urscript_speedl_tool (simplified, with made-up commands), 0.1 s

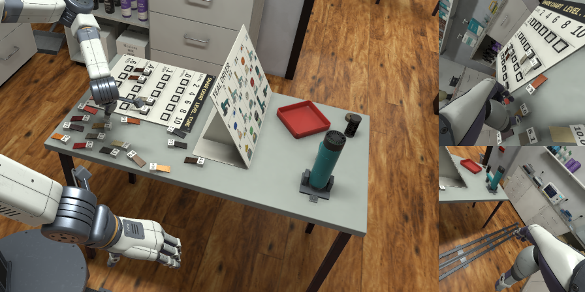R -81 741 398, 0 100 0, 96 0 27, 96, tips 15 -12 123, 21 106 124, 4 106 125, -13 107 122, -28 104 102. L -285 961 1028, -25 97 2, -5 0 -100, 20, tips 15 -23 125, 15 -71 126, 6 -44 72, -10 -40 65, -22 -38 58. Base. Camera 1827, 7 72 69, 100 -9 0

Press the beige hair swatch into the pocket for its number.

right: speedl(in_tool([0.000, 0.000, 0.000, 0.00, 0.00, 0.00]), a=5)
right: rq_move(0)
right: set_thumb([0.000, 0.000, 0.000])
right: set_index([0.000, 0.000, 0.000])
right: set_middle([0.000, 0.000, 0.000])
right: set_ring([0.000, 0.000, 0.000])
right: set_little([0.000, 0.000, 0.000])
left: speedl(in_tool([0.012, -0.001, 0.021, 0.00, 0.00, 0.00]), a=5)
left: rq_move(202)
left: set_thumb([0.000, 0.000, 0.000])
left: set_index([0.000, 0.000, 0.000])
left: set_middle([0.000, 0.002, 0.010])
left: set_ring([0.000, 0.000, 0.000])
left: set_little([0.000, 0.000, 0.000])
set_base([0.000, 0.000, 0.00])
